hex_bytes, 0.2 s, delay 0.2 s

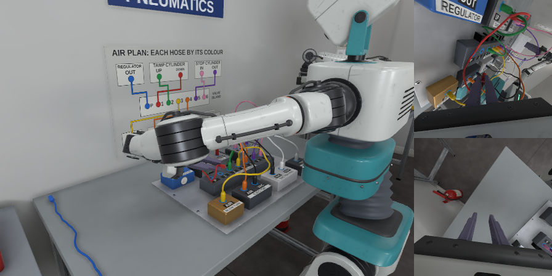R 483 290 1272, 0 100 0, -31 0 -95, 36. L 32 354 745, 89 36 29, 5 -70 71, 11. Base. Camera 462, 0 33 94, 100 -1 0

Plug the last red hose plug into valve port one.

800800800800800800B8B83687F7CB9048257C1FFF800800800
